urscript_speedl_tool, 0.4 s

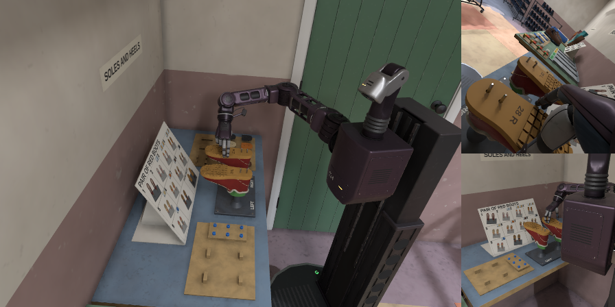R 28 729 1107, 3 100 -1, -6 -1 -100, 74, tips 13 -5 105, 20 80 107, 5 83 106, -8 36 47, -18 35 43. Base. Camera 1676, 3 56 83, 100 -6 0

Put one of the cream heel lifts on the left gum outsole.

speedl(in_tool([0.005, 0.002, -0.117, 0.03, -0.08, 0.00]), a=5)
rq_move(1)
set_thumb([0.000, -0.006, -0.001])
set_index([0.000, 0.012, -0.005])
set_middle([0.000, 0.009, 0.000])
set_ring([0.000, -0.003, 0.011])
set_little([-0.001, -0.002, 0.010])
set_base([0.000, 0.000, 0.000])
